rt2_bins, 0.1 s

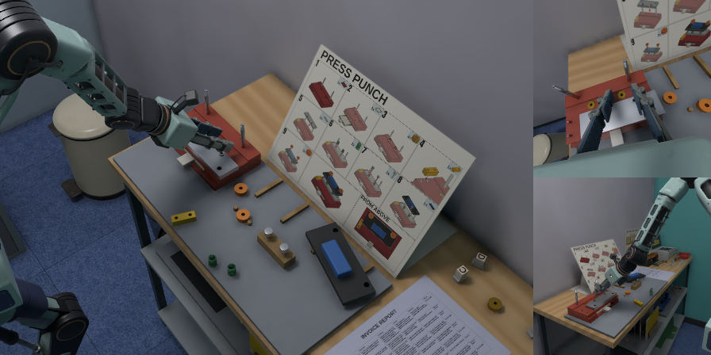R 595 88 90, 71 5 -71, 7 -100 0, 40. Base. Camera 210 -821 1117, 31 56 -76, 87 -49 0

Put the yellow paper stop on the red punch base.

0 122 123 130 129 128 108 129 128 128 128
